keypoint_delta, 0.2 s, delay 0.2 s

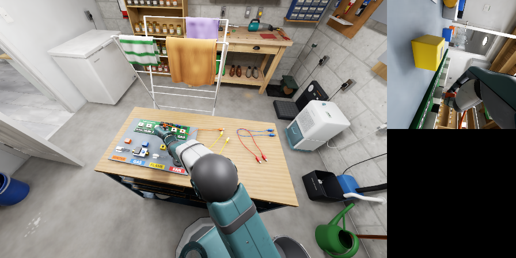R -179 623 501, 8 48 87, -95 -24 22, 0, tips 13 36 123, 16 57 125, 7 45 63. Base. Head 58 52. Camera 684, 0 79 62, 100 0 0

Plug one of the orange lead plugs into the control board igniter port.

R503513501504502499496500502t507534483i507465479m500500500 B500500500 E499500
